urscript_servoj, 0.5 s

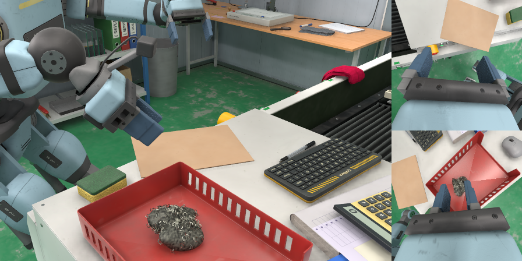R joints 105 94 -94 108 -90 56 3, 545 -610 246, 69 13 -71, 19 -98 0, 32. L joints 78 18 -63 102 -106 75 13, 581 -58 253, 26 -59 -76, -91 -41 0, 94. Torso joints 329. Camera 644 -1145 527, -4 88 -47, 100 5 0
servoj([1.8392, 1.6468, -1.6421, 1.8778, -1.5679, 0.9786, 0.0496]) # right
rq_move(168) # right
servoj([1.3665, 0.3173, -1.1047, 1.7740, -1.8481, 1.3143, 0.2187]) # left
rq_move(0) # left
set_torso([0.329])

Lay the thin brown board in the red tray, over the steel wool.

servoj([1.7909, 1.6468, -1.5926, 1.8786, -1.5646, 0.9786, 0.0502]) # right
servoj([1.3701, 0.3188, -1.1073, 1.7758, -1.8455, 1.3129, 0.2212]) # left
set_torso([0.372])
